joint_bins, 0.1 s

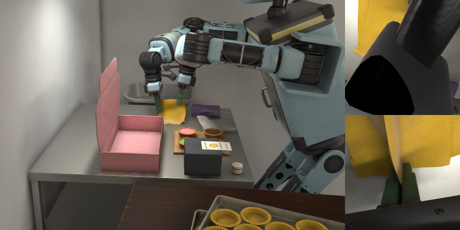R joints 117 19 -110 79 107 -78 -121, 520 -96 34, -19 1 -98, 6 100 0, 3. L joints 120 -1 -104 94 84 -76 93, 438 -85 73, 19 -1 -98, -6 -100 0, 10. Torso joints 433. Base. Camera 460 1450 580, 0 -94 -35, -100 -1 3

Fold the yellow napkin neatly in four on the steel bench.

129 128 129 129 129 126 128 0 129 128 129 128 129 127 128 12 128 128 128 128
